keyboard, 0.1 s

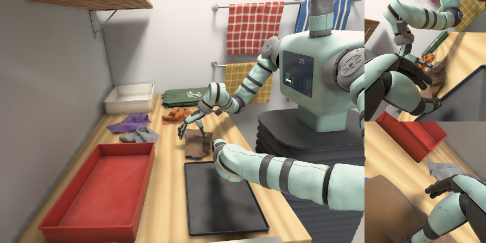R 22 429 760, 0 100 -7, -100 0 0, 81, tips 12 -10 103, 18 89 104, 4 90 105. L 101 416 590, -6 86 50, 10 50 -86, 24, tips 12 -21 104, 18 -58 105, 4 -58 105. Base. Camera 1258, -2 43 90, 100 5 0

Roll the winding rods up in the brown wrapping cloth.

R> d1 q1 thumb 0 1 0 index 0 -3 0 middle 0 -1 0
